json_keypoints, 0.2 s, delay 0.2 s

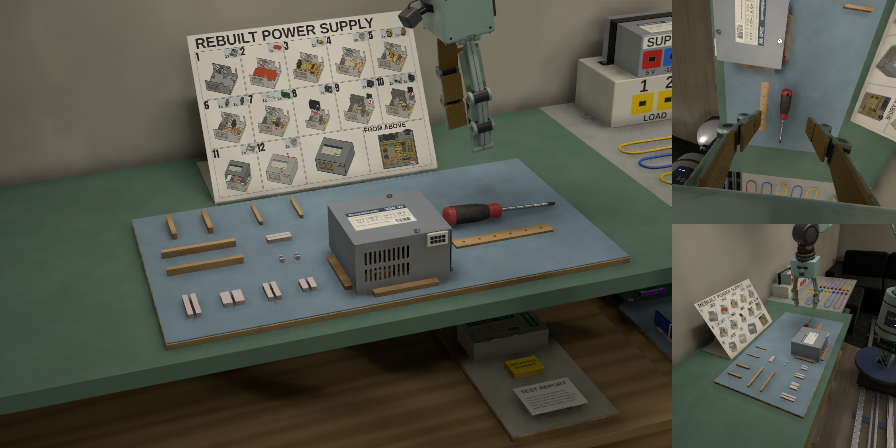R 817 -286 186, -14 -5 -99, 34 -94 0, 89. Base. Camera 914 1263 816, 7 -89 -46, -100 -6 -3
{"arm": {"points": [833.7, -279.9, 304.3, 798.8, -234.7, 185.5, 835.9, -337.6, 185.7]}, "base": [0.0, 0.0, 0.000]}

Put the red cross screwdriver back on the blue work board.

{"done": true}
